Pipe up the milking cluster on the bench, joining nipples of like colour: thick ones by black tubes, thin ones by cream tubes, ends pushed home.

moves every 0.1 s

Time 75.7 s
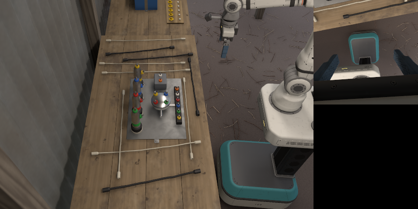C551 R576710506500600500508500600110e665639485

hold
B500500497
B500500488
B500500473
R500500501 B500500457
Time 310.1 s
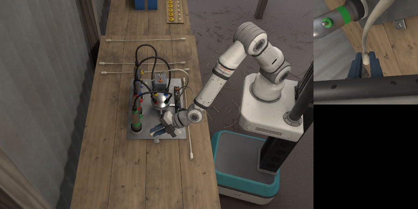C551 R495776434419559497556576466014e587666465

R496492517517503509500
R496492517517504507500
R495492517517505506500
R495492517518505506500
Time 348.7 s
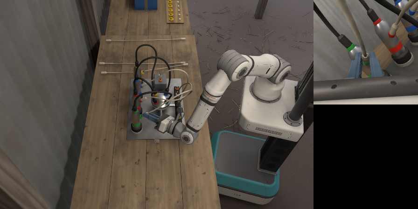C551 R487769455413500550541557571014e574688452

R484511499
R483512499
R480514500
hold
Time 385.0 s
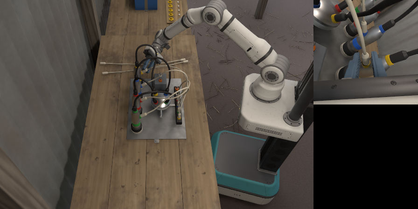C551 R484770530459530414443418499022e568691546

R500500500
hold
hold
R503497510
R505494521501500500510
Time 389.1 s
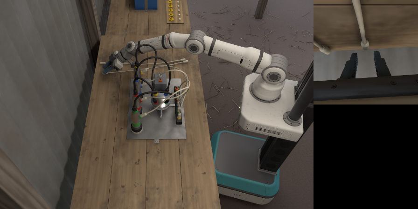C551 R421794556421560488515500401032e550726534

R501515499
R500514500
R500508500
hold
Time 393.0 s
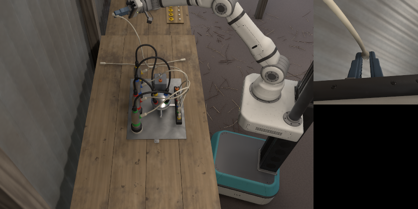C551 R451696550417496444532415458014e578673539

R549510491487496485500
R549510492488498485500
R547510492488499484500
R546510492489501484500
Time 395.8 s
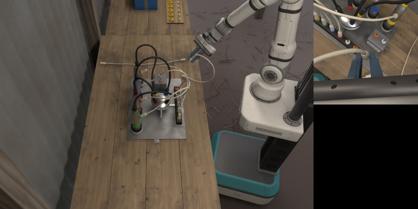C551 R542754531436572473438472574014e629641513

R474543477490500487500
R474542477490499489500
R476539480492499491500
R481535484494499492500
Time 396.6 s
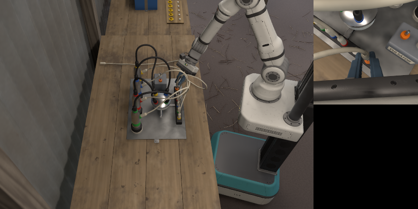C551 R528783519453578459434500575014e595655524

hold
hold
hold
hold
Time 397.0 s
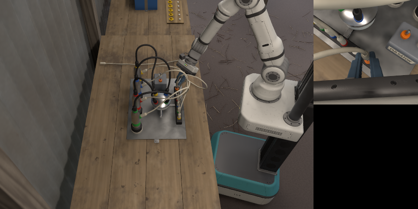C551 R528783519453578459434500575014e595655525

hold
hold
hold
R500501502
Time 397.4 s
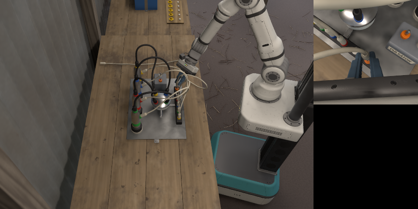C551 R528783519453578459434500575014e595655525

R501502504500500499500
R501503504
R500503501
R500506500
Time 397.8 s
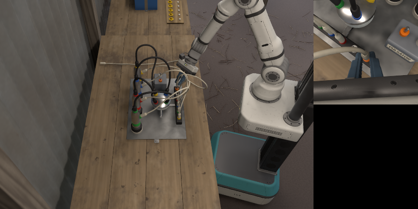C551 R528784520454579459434501575014e594655526

R500509500
R500512500
R500512500
R500512500
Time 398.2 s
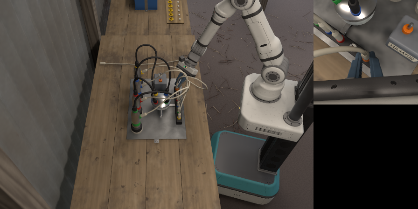C551 R528788520454579459434501575014e591658527

R500513500
R500515500
R500516500
hold
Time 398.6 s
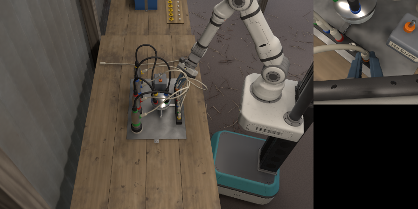C551 R528790520452577458434500575014e589660529

hold
R500509501
R501504501
R501500501
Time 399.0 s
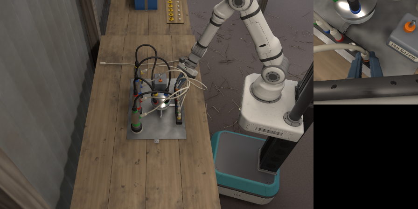C551 R528790520453578458434500575014e589659528

R501497501
hold
hold
hold
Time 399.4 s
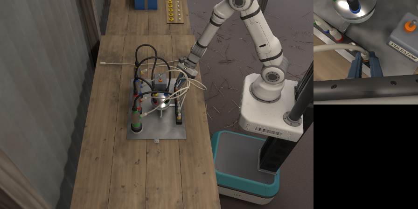C551 R528790520454579459434501575014e590659527

R501497501499500501510
hold
R501497501500500500500
hold
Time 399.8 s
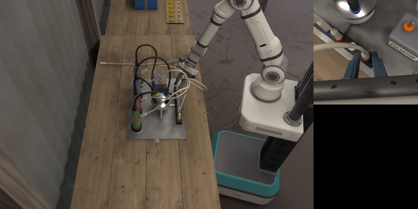C551 R528789520454578459434501575024e590659528

R499500499
hold
hold
R507493505
R513486511501500500508
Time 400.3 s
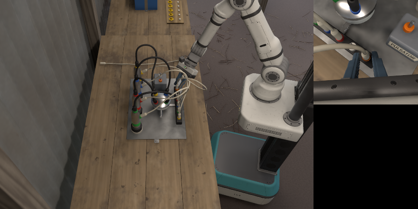C551 R529788520454579459434501575024e592658528

R519482514506497501500
R522483512512494501500
R523485511515491501500
R522487510516490500500
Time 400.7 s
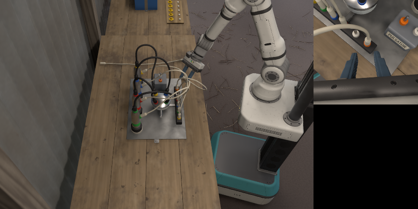C551 R536782525455582466430491571032e603650524

R520489509516490500500
R518490508516490501500
R517491509516489501500
R516491510516489500500
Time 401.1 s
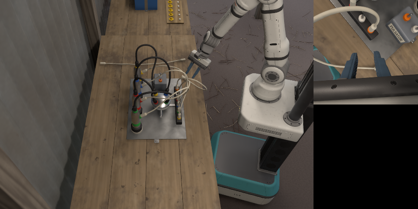C551 R546776530458589481420474553032e614645518

R514491510516490500500
R513491511517490501500
R508490514517490502500
R503490517516491503500
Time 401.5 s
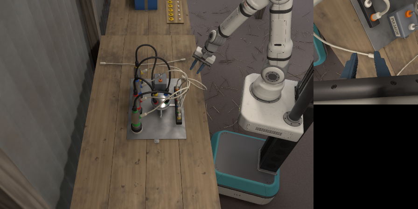C551 R551772535459591498414462533032e622642513

R498489519516491503500
R496489521516491503500
R496490521517491502500
R497493521517491501500
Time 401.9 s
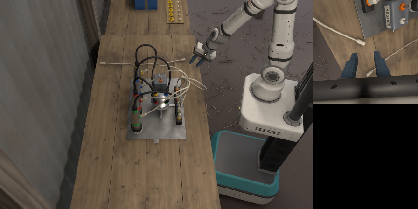C551 R550767543455588514412453511032e626641511

R497496519516490499500
R498498517516490498500
R498502515516490497500
R498506512515490495500
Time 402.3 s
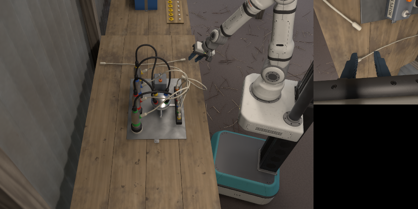C551 R549766551454584527411456487032e625641511

R496509509514489494500
R494511506513488493500
R491512504513487494500
R489513502512487494500
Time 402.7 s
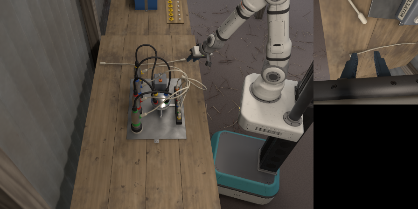C551 R546771554456582537412470463032e617643514

R489515498511487494500
R490517495511486493500
R492518492511485494500
R493519490510485494500
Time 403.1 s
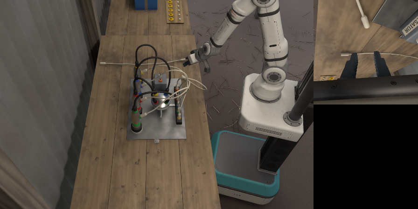C551 R542778552456580541420486442032e606647515

R495520490508486494500
R495520490507488495500
R497521493505491496500
R498520495503494497500
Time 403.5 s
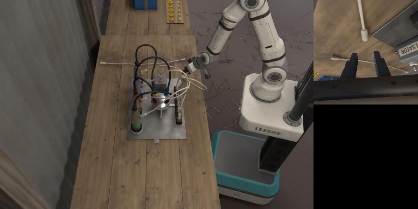C551 R540787548455579542431499428032e595653515

R499513498
hold
hold
hold
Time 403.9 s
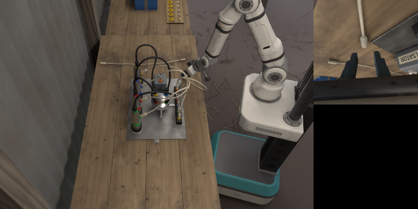C551 R539790547455579542432500426032e592655516

R500508502499500499500
R499516503498501499500
R499518502
R499514501
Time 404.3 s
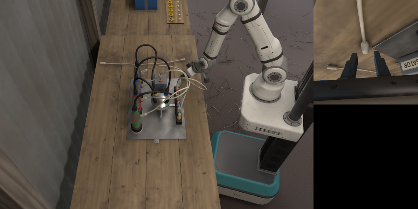C551 R539795548456580541432500427032e587658518

R500512500500500499500
R501511500
R500507500
hold
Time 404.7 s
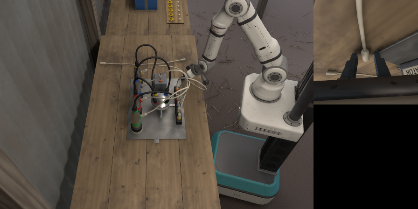C551 R539799548456580541432500427031e584661519

R500503500500500500468
hold
hold
hold
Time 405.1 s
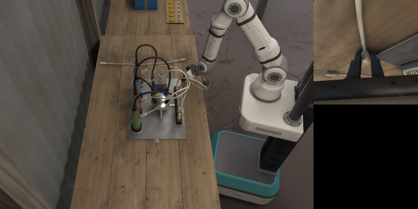C551 R539800548456580541432500427014e583662519

hold
hold
hold
hold
R500488501501501500500
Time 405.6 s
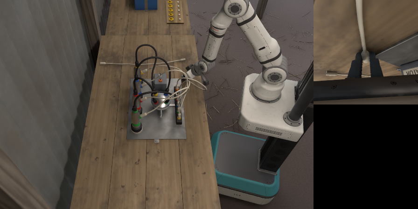C551 R539799548457580541432500427014e583662519

R500476503502503501500
R500469509504508502500
R499469516506514503500
R497470518506518503500
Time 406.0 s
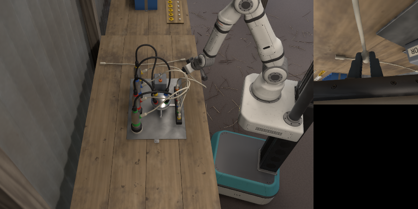C551 R539787553461576552421502438014e591655516

R498472517505519502500
R497474515502519501500
R496477513500520501500
R496478511498520501500
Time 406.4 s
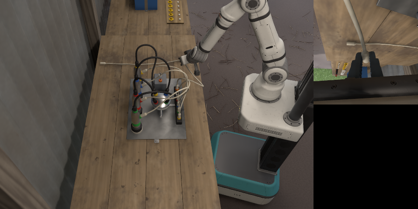C551 R538776559476574562407501463014e596652513

R496480509496519502500
R495481507493518502500
R494483506491518502500
R493484505490517503500
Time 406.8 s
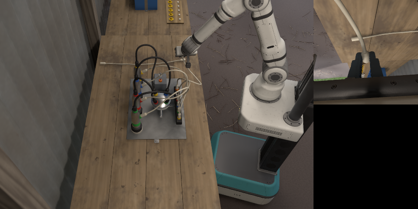C551 R536768562490581558401496489014e599650513

R493485504489516504500
R492486501487515504500
R491487499486514504500
R489490496485512505500
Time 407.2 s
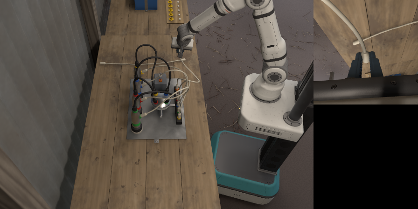C551 R532762562496590543401490511014e602649515

R488494493484511505500
R488497491483509504500
R488500489483508504500
R489502489482508504500
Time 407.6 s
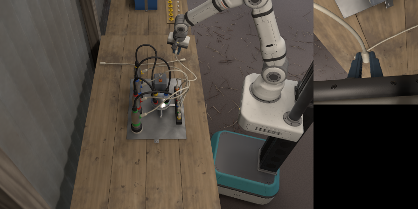C551 R527761558494598520404489526014e601650518

R490503488482508505500
R490504488482507505500
R490504488482507505500
R490504488482507506500
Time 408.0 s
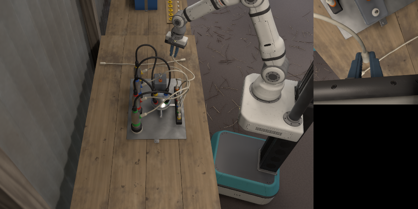C551 R522763552487599495408491539014e599652523

R491504488482507506500
R491504488482507507500
R491504488483507507500
R491504487483507508500
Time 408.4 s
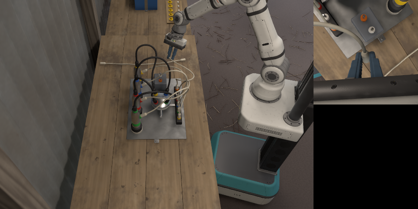C551 R518765547476593472414493550014e597654528

R490504486483507508500
R490503486483507508500
R489504486484507509500
R489504484485508510500
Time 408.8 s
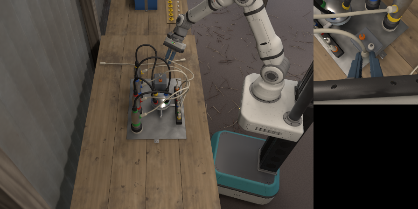C551 R514766542463582455419495558014e595657532

R489503483485509510500
R487503481485509510500
R486503479485509510500
R486506477487509509500
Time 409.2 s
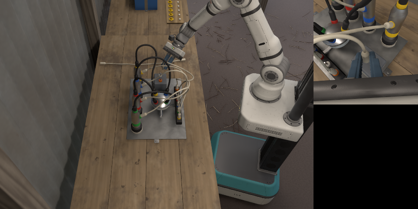C551 R508768533444562445429498570014e592660535

R486509478489509508500
R491515485493506505500
R496519493497503502500
R499513498499501500500
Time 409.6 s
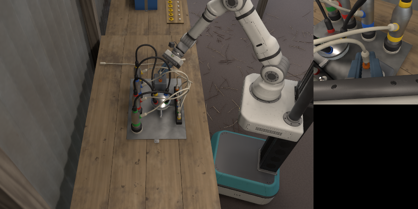C551 R504774528436553444434500576014e586665536

hold
hold
hold
R500501499499500500500
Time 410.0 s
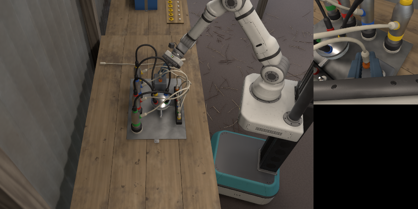C551 R504775528436553444434500576014e585665536

R500502498
R500506499499500500500
R500509500
R500511500
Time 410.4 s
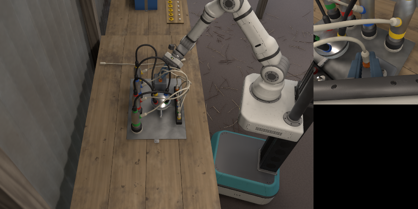C551 R504778527436552443434502575014e584667537

R500512500
R500513500
R500515500
R500517500
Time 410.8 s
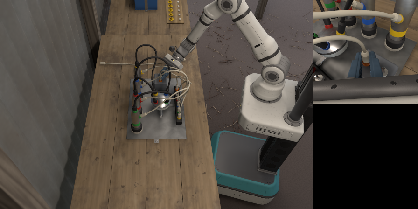C551 R504780527435550443434501575014e581670538

R500519500
R500516500
R500515500
R500511500
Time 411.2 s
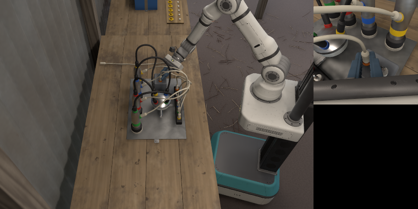C551 R504781527434549443434500575014e580671539

R500505500
R500501500
R500498500
hold
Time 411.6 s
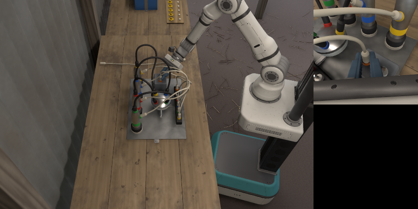C551 R504781527436552443434501575014e582670538

hold
R500498500500500500510
hold
hold
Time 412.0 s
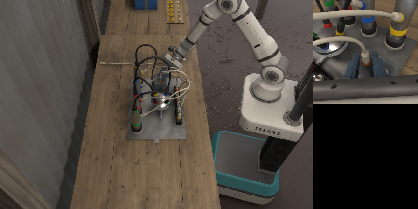C551 R504780527436552444434501575024e582669538

hold
hold
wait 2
R508495507
R516490513500500499508
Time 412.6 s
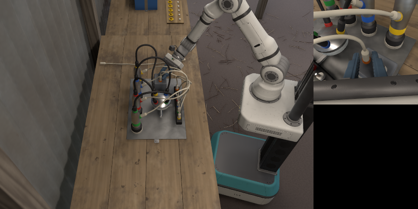C551 R506779529436553444434501576024e583668538

R523481517503501494500
R525476515506502488500
R524474513508503485500
R523476512509503483500
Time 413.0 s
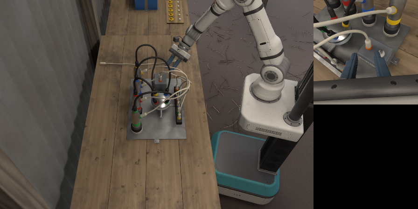C551 R517770535445567451438506578032e595658534

R521478513509503483500
R518481514509503483500
R517485517509503483500
R515488519509503483500
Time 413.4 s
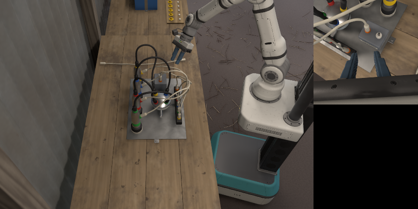C551 R524763540460583461443510581032e605651527

R513491521509503483500
R512494523509503483500
R510497524508503483500
R509499523508503483500
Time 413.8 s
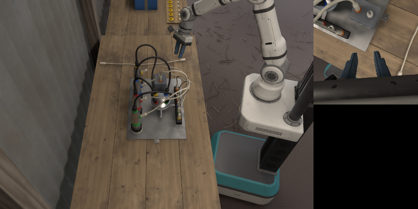C551 R530760551484595475450514586032e605650526

R508500523509503482500
R508501523509503482500
R507502524509503483500
R506502524509503483500
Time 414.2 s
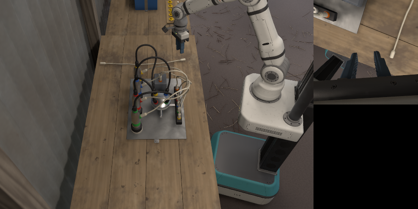C551 R533760561508599488458514590032e598654528

R505502524509503483500
R505503524509503483500
R506505524508503483500
R506507523508503483500
